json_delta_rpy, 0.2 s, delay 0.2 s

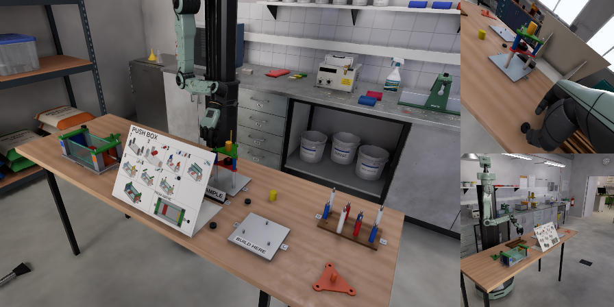R 140 374 71, -1 0 -100, 81 59 0, 21, tips 19 28 148, 20 85 150, 8 52 90, -14 48 80. Base. Camera 735 1510 734, -46 -74 -49, -86 52 2

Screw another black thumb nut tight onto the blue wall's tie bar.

{"arm": {"position": {"x": 0.9, "y": -0.5, "z": -19.5}, "rotation": {"roll": -0.1, "pitch": -0.2, "yaw": -0.2}}}
